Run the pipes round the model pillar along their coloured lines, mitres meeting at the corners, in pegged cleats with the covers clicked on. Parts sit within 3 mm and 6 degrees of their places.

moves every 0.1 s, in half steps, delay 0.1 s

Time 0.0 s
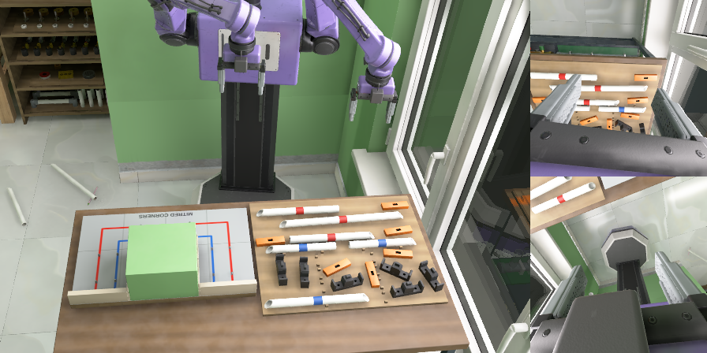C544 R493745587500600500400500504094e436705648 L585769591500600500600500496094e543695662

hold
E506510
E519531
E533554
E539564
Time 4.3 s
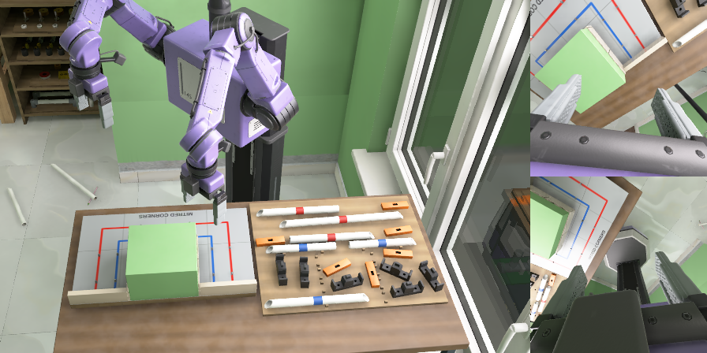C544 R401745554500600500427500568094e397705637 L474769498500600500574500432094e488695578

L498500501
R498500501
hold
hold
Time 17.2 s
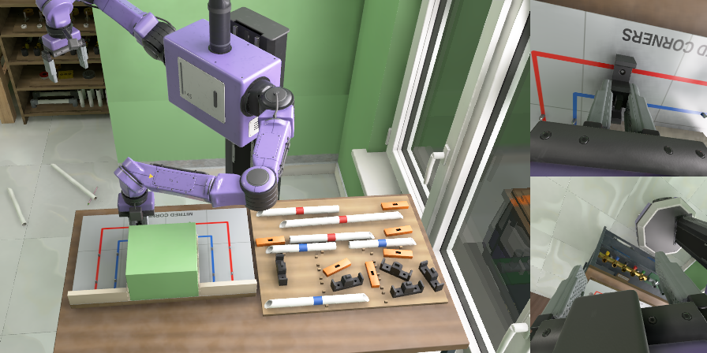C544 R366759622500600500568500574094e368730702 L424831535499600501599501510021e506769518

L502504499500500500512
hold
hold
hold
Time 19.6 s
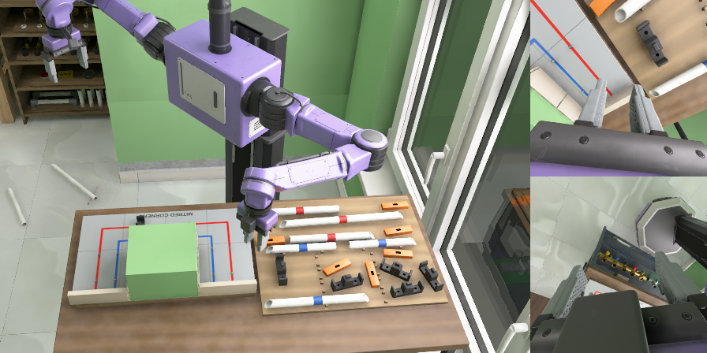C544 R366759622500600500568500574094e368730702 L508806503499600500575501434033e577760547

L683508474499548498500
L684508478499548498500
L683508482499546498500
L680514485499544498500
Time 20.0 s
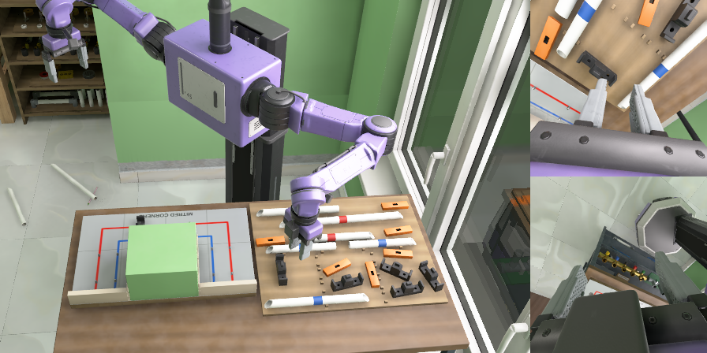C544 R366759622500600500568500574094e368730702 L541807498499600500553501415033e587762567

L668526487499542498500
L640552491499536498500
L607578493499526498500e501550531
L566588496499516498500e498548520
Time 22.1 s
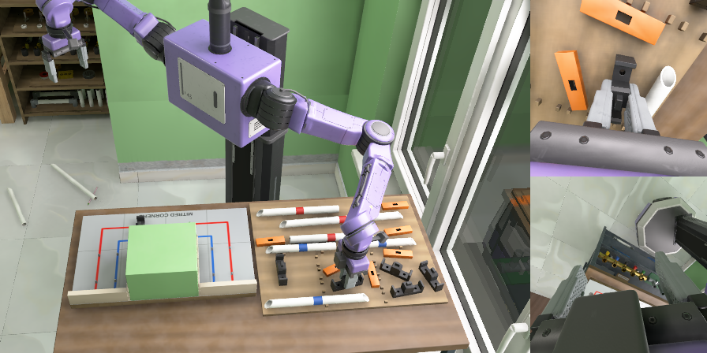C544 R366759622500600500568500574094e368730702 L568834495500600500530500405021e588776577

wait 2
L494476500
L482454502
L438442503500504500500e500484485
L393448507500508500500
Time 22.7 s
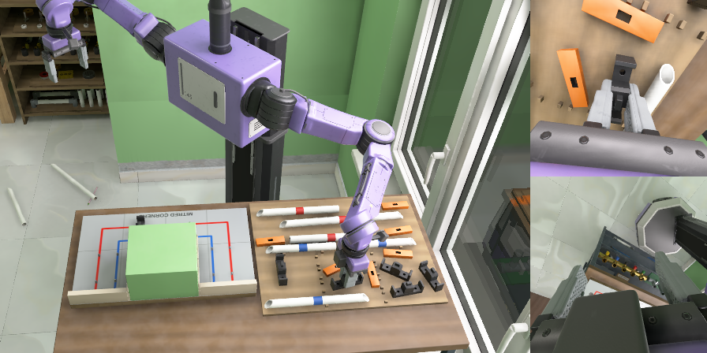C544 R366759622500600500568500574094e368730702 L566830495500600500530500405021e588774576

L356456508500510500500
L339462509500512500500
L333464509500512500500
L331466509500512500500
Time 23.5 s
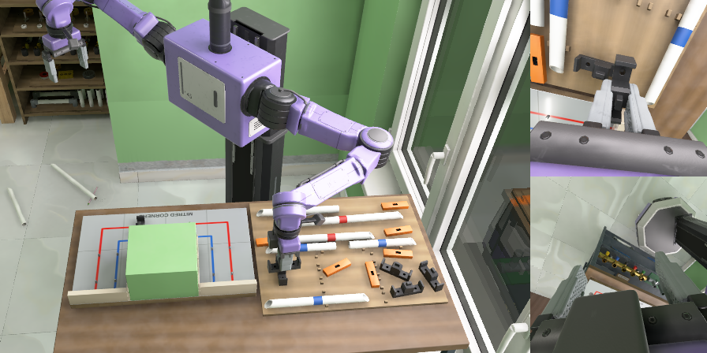C544 R366759622500600500568500574094e368730702 L518817498501600500518500402021e579764550

L337478509500512500500
L350496510500510500500
L380528506501508502500
L417556503
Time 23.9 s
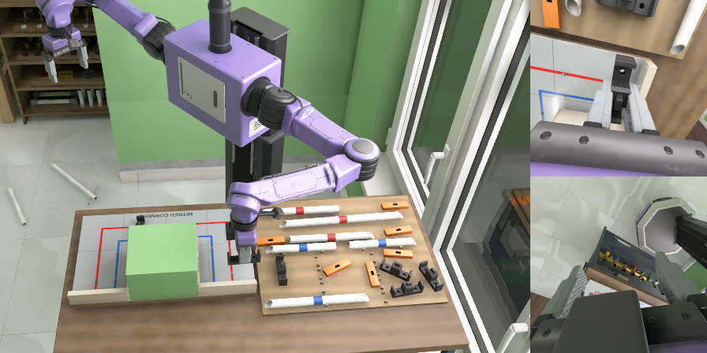C544 R366759622500600500568500574094e368730702 L495814499501600500513500401021e569761537

L454570502
L479566500499502503500
L494546500
hold
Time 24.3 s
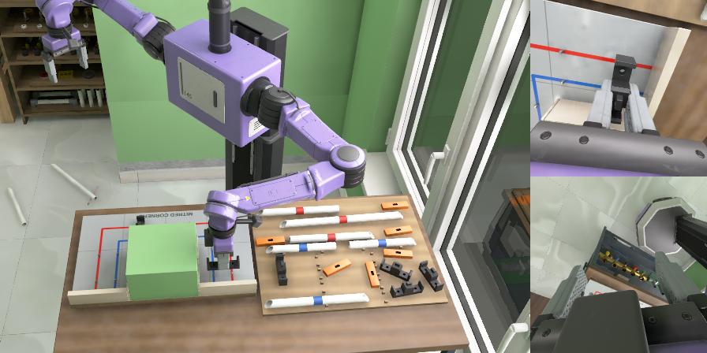C544 R366759622500600500568500574094e368730702 L484824500500600500510500401021e561760531

hold
hold
hold
L502508499
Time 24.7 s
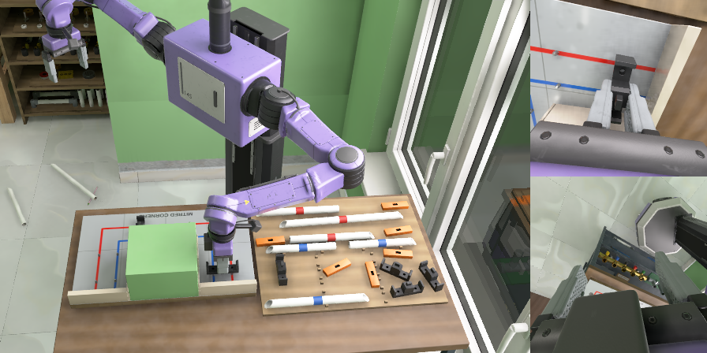C544 R366759622500600500568500574094e368730702 L484826500500600500510500401021e561760531

L502514499
L502518499
L500518500
L500520500
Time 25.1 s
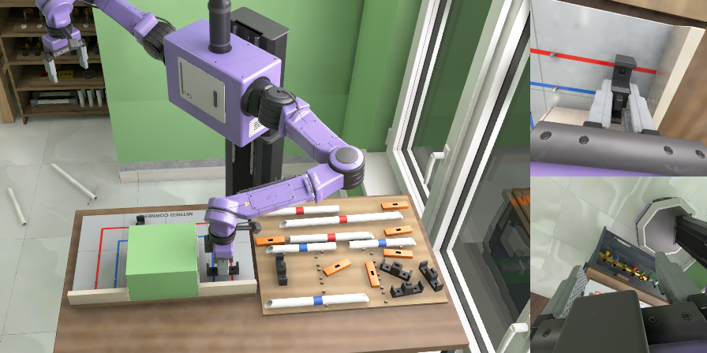C544 R366759622500600500568500574094e368730702 L484829499500600500510500401021e561761531

L500520500
L500516500
hold
hold
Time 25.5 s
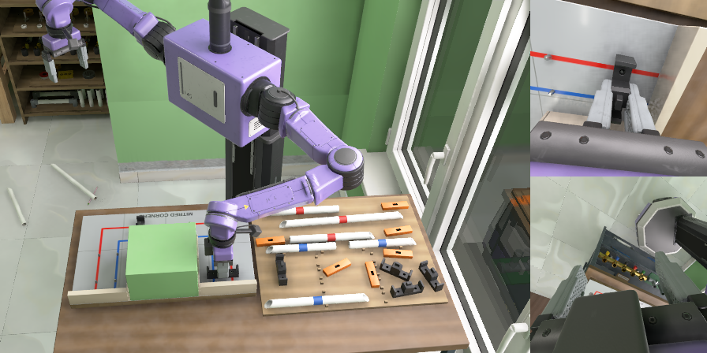C544 R366759622500600500568500574094e368730702 L484831500500600500510500401021e561761530

hold
hold
L502504499502498499512
hold
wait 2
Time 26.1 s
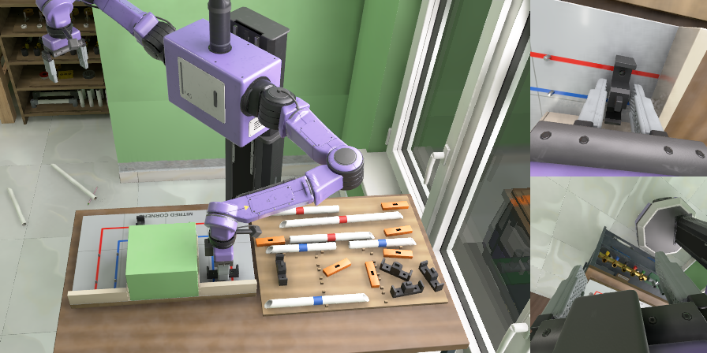C544 R366759622500600500568500574094e368730702 L484832499500600500511500401033e560761530

L501484502
L503460501
L527440500
L570434495498498501500
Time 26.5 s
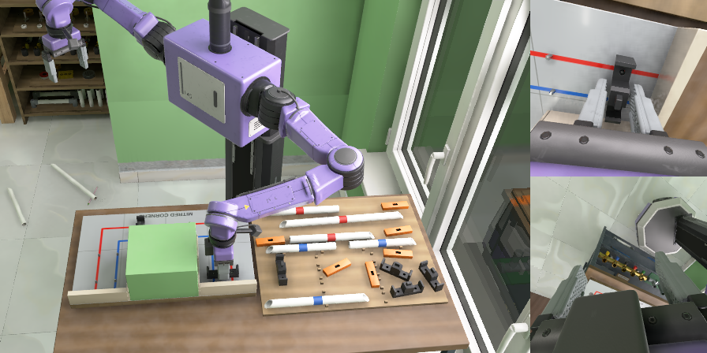C544 R366759622500600500568500574094e368730702 L484830500500600501511501401033e561761530

L615446493500496500500
L648466491500496500500
L667484489500496500500
L675494489500494500500
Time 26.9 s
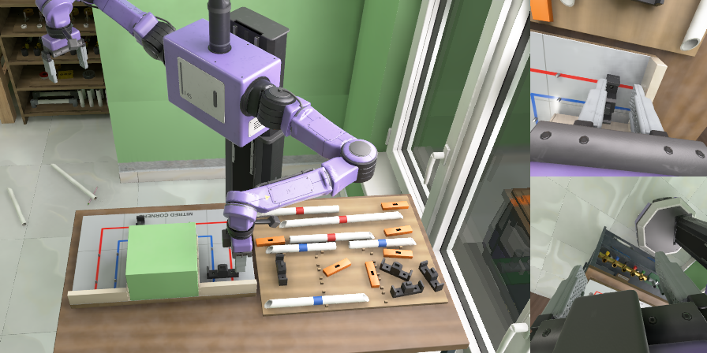C544 R366759622500600500568500574094e368730702 L502820498500600500513500401033e575763545

L677498488
L677498488501494497500
L677498490501494497500
L679498490501494497500
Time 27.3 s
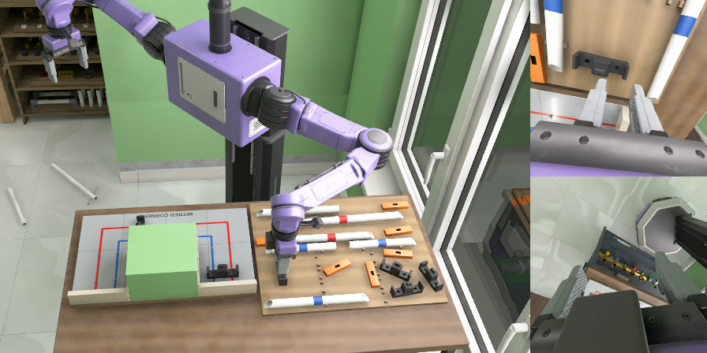C544 R366759622500600500568500574094e368730702 L529819496499600500515500401033e585768562

L679498488499494498500
L679498488499494498500
L677498488499494498500
L679498490
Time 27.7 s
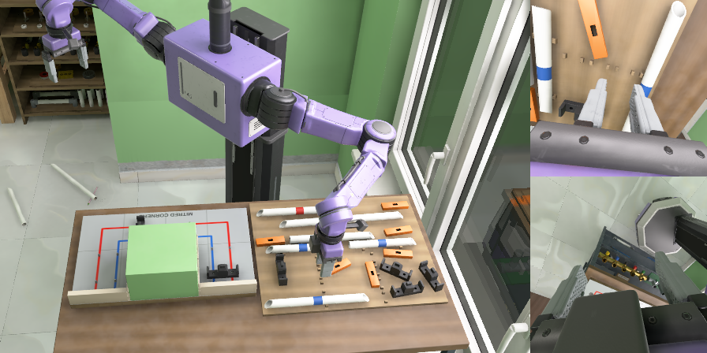C544 R366759622500600500568500574094e368730702 L557819494499600500519500402033e588771573

L679500490499494498500
L679498490
L675498489499494498500e497514497
L671500490499494498500e495512477
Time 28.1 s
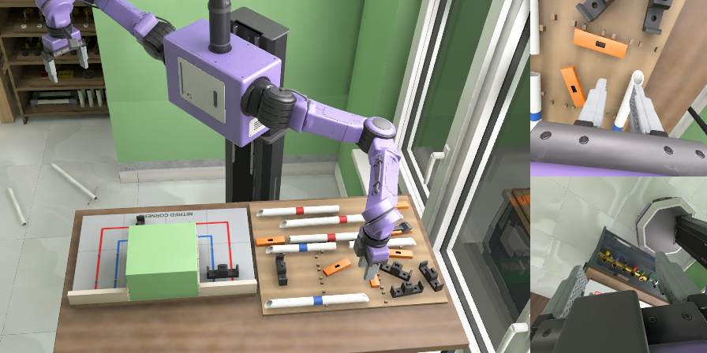C544 R366759622500600500568500574094e368730702 L585819492499600500521500402033e588772576

L644510492
L599528494
L556534497
L525528498
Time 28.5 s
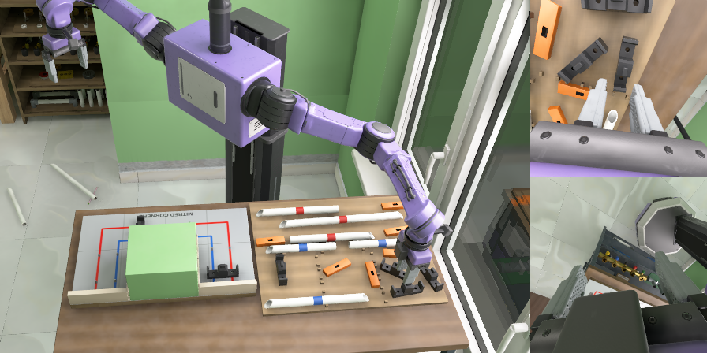C544 R366759622500600500568500574094e368730702 L606821491499600500524500403033e587775572

hold
L502504499
hold
hold
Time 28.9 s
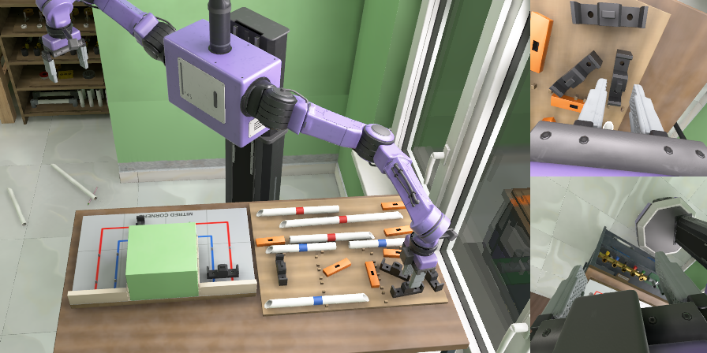C544 R366759622500600500568500574094e368730702 L608823491500600500524500403033e587775572

L499520498
L497542499
L497558499
L497558499e495522497
L500542500
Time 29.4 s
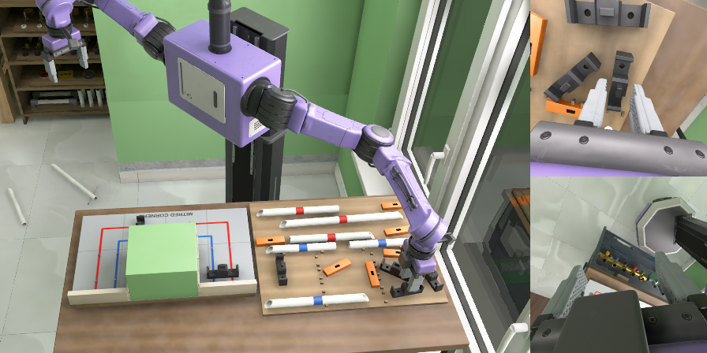C544 R366759622500600500568500574094e368730702 L608830491500600500524500403033e587777572

hold
L500508500
L498502501500500500467
hold
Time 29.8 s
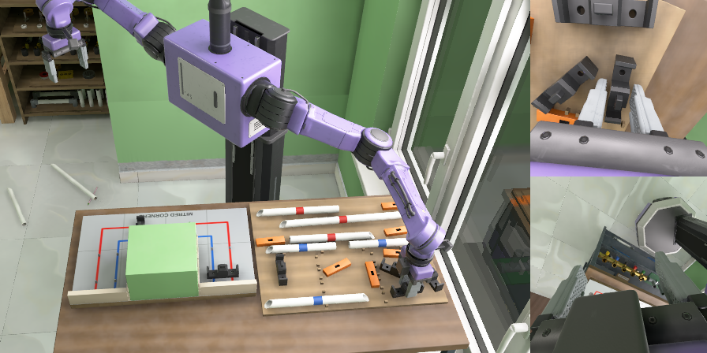C544 R366759622500600500568500574094e368730702 L608834491500600500524500403033e586779572

L500500500
hold
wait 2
L498472501
L494440500500496500500
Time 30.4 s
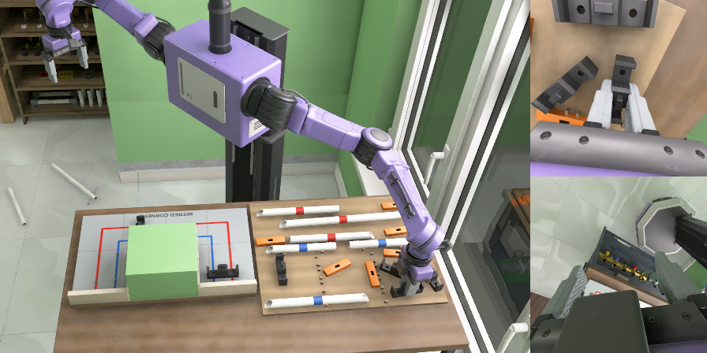C544 R366759622500600500568500574094e368730702 L608834491500600500524500403021e586778572

L473398502500488500500e509466508
L445376507502478499500e511454509
L405382511502460499500
L368408514502446499500
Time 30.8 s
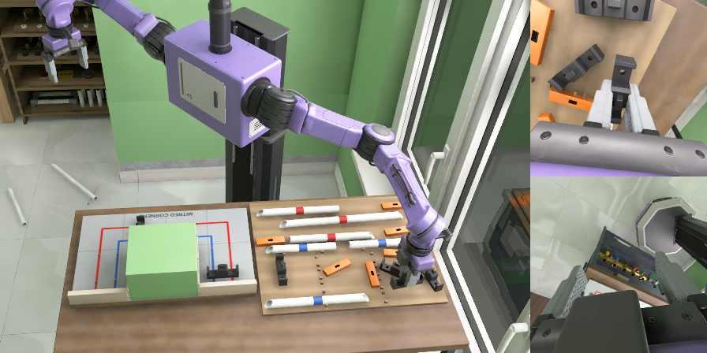C544 R366759622500600500568500574094e368730702 L603818491500600500531500405021e588772574

L340440519500434500500
L324464520501428502500
L318476522501424502500e503448497
L316482522501422504500e496452482
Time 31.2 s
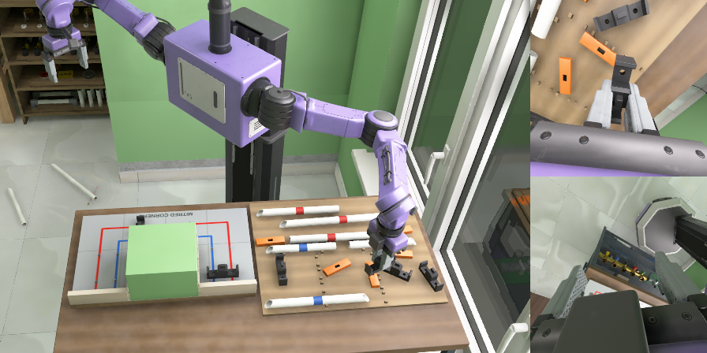C544 R366759622500600500568500574094e368730702 L579808494502600499562498421021e590763576

L316484522501422502500e491454465
L316486522501422502500e487454452
L316486522501422502500e480460435
L314484523501422502500
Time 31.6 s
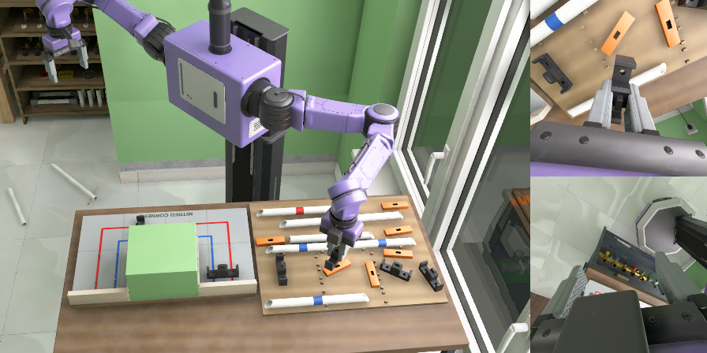C544 R366759622500600500568500574094e368730702 L550805497502600500589498454021e588755570

L316484522501422502500
L316484522501422502500
L316484522499422503500
L316484522499422503500
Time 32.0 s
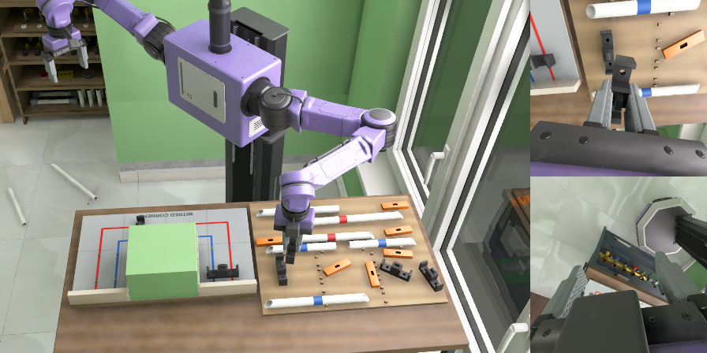C544 R366759622500600500568500574094e368730702 L521803500502600500600498495021e581753554

L316484522499422503500
L316484522499424503500
L316484522499424503500
L323484523499426503500
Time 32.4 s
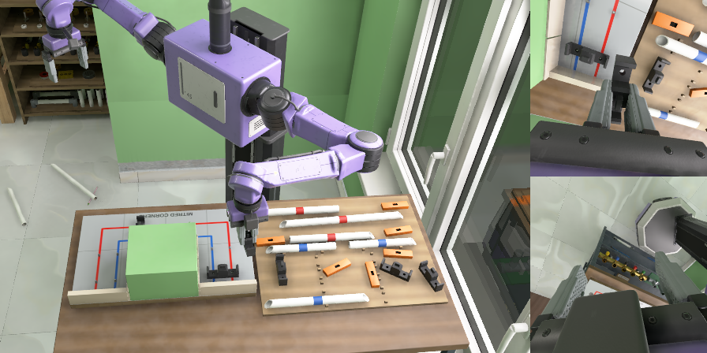C544 R366759622500600500568500574094e368730702 L492800503502600500593498536021e565760534

L353484519499436503500e379522421
Re501500502 L385486515499450503500e408488447
Re501500502 L414490513500462500500e433448469
L428492510500470500500e448418481
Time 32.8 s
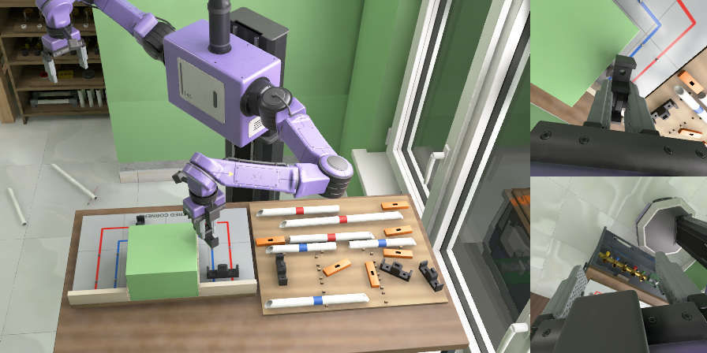C544 R366759622500600500568500574094e368730702 L469798506501600501576499565021e547761523

L435492506500470500500e451396490
L427492506498468501500e441376500
L414490506498460501500e422356512
L402488508498456501500e397342526
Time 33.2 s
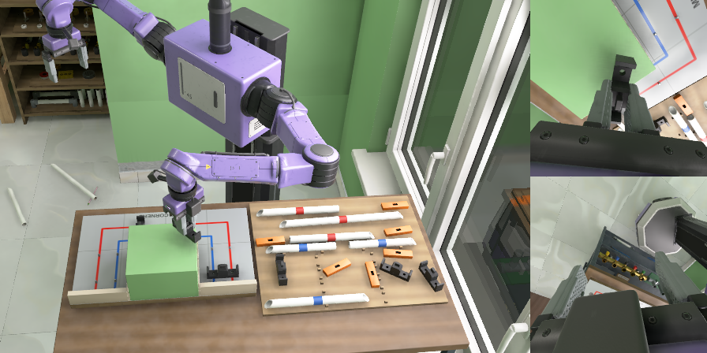C544 R366759622500600500568500574094e368730702 L457797508501600501564498577021e537743521

L387486506498448501500e366334549
L364484509498438501500e326336580
L344482510496430501500e290356613
L332482511496424501500e269396640
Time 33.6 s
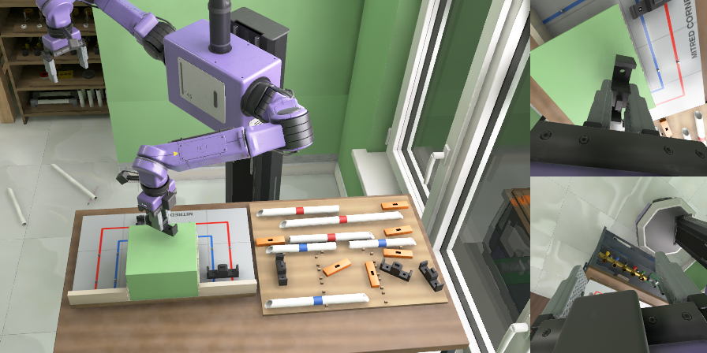C544 R366759622500600500568500574094e368730702 L439796511503600502540497592021e511717531

L332494511495426504500e272448648
L347518513495436504500e292500637
L374546513495450506500e327536611
L411570509497466505500e377554570
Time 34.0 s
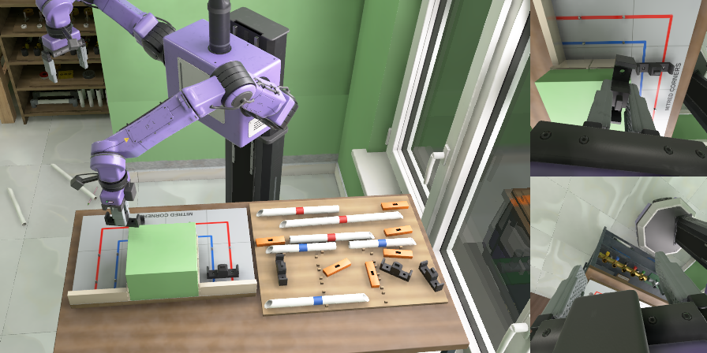C544 R366759622500600500568500574094e368730702 L414796512503600501501499600021e477713553

L444586507497480505500
L472594505
L489596504
L499596503
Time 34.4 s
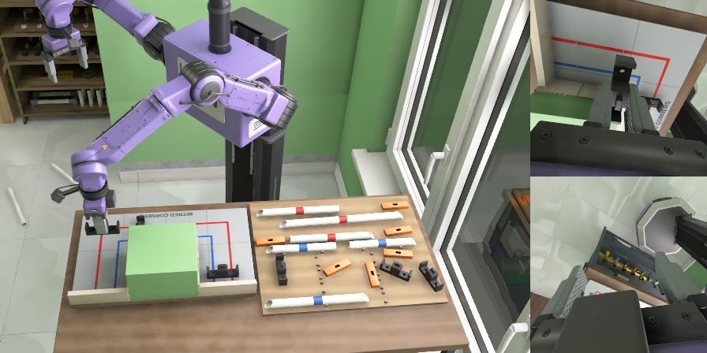C544 R366759622500600500568500574094e368730702 L404809513501600500489500599021e467721557

L501592502
L503584501
L501566502
L501540502
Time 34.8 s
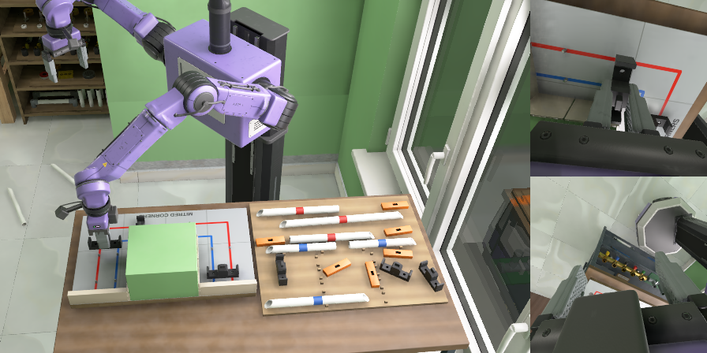C544 R366759622500600500568500574094e368730702 L404823513500600500489500599021e464727555

hold
hold
hold
L503506501
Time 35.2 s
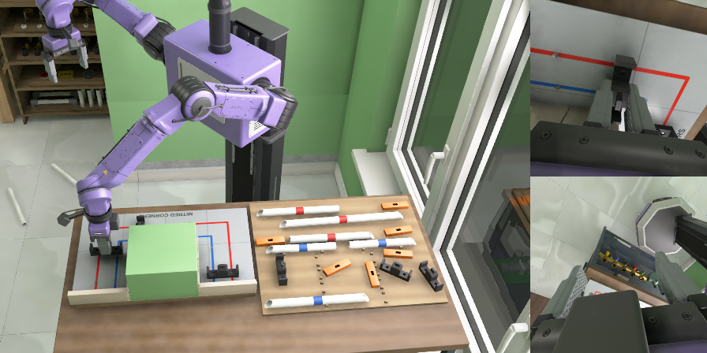C544 R366759622500600500568500574094e368730702 L404827514500600500489500599021e463728555

L503510501
L503514501
L503516501
L503518501
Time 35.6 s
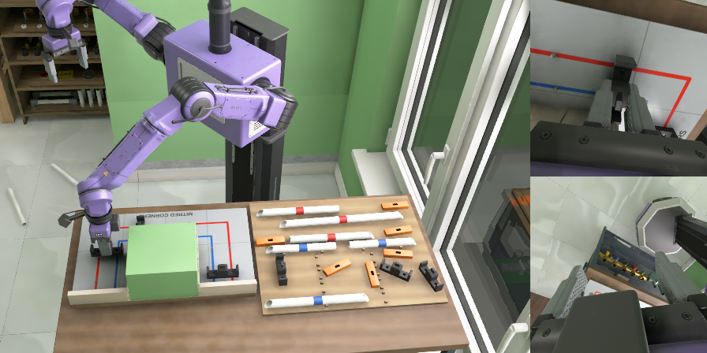C544 R366759622500600500568500574094e368730702 L404829514500600500489500599021e463729554

L503520501
L500516500
hold
hold
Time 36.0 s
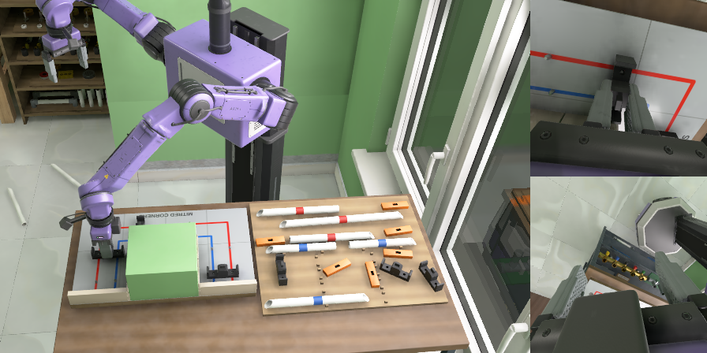C544 R366759622500600500568500574094e368730702 L405831514500600500489500599021e462730554

hold
hold
L500504500502500499512
hold
hold
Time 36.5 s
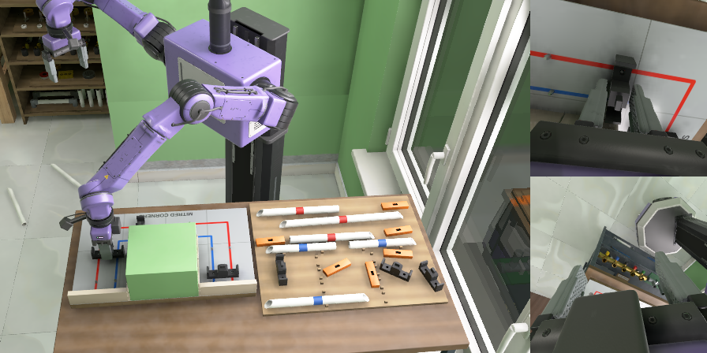C544 R366759622500600500568500574094e368730702 L405831514500600501490499599033e462731554

hold
L500484500
L500460500
L502422499
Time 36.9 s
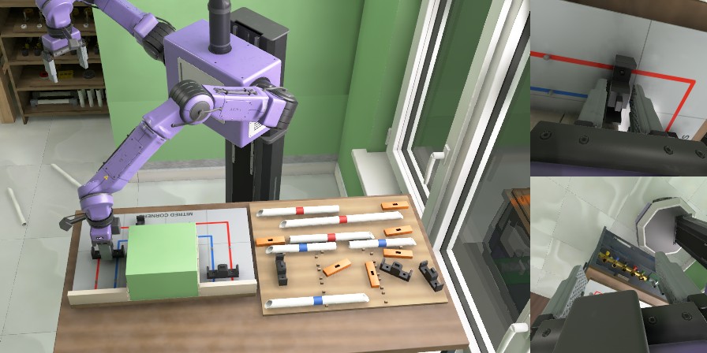C544 R366759622500600500568500574094e368730702 L405830514500600501489499599033e463730554

L506384498500498500500
L529364497500490500500
L563368495500476500500
L607396493499460498500e561402548
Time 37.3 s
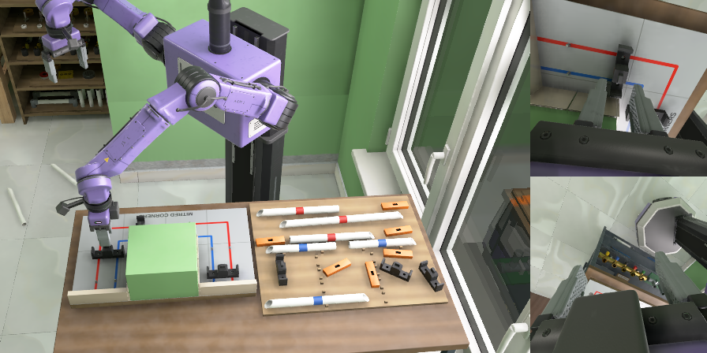C544 R366759622500600500568500574094e368730702 L408811513500600500485500599033e468718558

L641436489499446498500e560410557
L664468488499438498500e554424558
L674488487502434499500e550438553
L676494486502434499500e547448548
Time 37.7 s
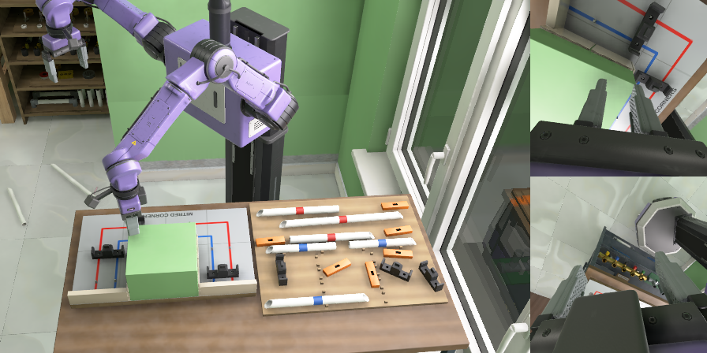C544 R366759622500600500568500574094e368730702 L431802512500600500456500590033e478704567

L678498486502434499500e542458541
L678498486499434498500e539466536
L678498486499434498500e534472529
L676498486499432498500e530478522
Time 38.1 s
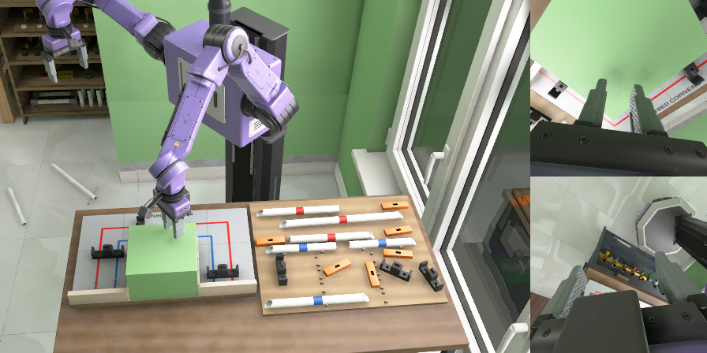C544 R366759622500600500568500574094e368730702 L459802509500600500427500568033e485698573

L679498488499432498500e527484512
L679500488501432497500e520490504
L679498488501434497500e505498496
L677502488501434497500e491508484
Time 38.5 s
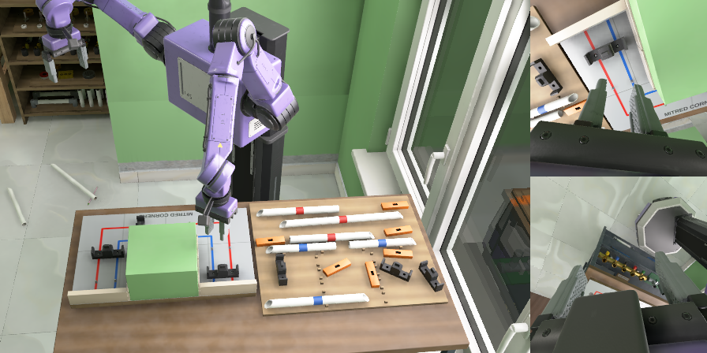C544 R366759622500600500568500574094e368730702 L487801507500600501407499537033e489696574

L672506488499436498500e484516469
L660522489499440498500e486522450
L643544488499446498500e490530428
L617570492499456498500e494538414
